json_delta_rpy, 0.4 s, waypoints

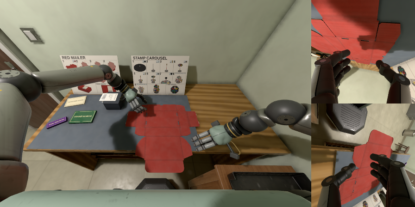R 324 -214 103, -3 56 -83, -32 78 54, 36, tips 0 -28 145, 23 26 146, 0 26 146, -23 26 146. L 578 77 92, -20 -67 -72, 98 -14 -14, 63, tips 0 41 145, 23 -40 147, 0 -40 147, -23 -40 147. Base. Head 0 48. Camera 134 -1 610, 67 0 -75, 0 -100 0

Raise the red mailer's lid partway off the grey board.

{"right": {"position": {"x": -27.7, "y": 4.5, "z": -24.8}, "rotation": {"roll": 4.3, "pitch": 10.6, "yaw": -15.6}, "thumb": {"thumb_x": 0.0, "thumb_y": -0.2, "thumb_z": -0.1}, "index": {"index_x": 0.0, "index_y": 0.1, "index_z": -0.1}, "middle": {"middle_x": 0.0, "middle_y": 0.1, "middle_z": -0.1}, "ring": {"ring_x": 0.0, "ring_y": 0.1, "ring_z": -0.1}}, "left": {"position": {"x": 35.8, "y": -38.7, "z": -29.0}, "rotation": {"roll": -7.2, "pitch": 4.4, "yaw": -1.6}, "grip": 0.51, "thumb": {"thumb_x": 0.0, "thumb_y": 0.5, "thumb_z": 0.0}, "index": {"index_x": 0.0, "index_y": -0.8, "index_z": 0.0}, "middle": {"middle_x": 0.0, "middle_y": -0.8, "middle_z": 0.0}, "ring": {"ring_x": 0.0, "ring_y": -0.8, "ring_z": 0.0}}, "base": {"forward": -0.1, "left": 0.2, "turn_left": 0.0}}
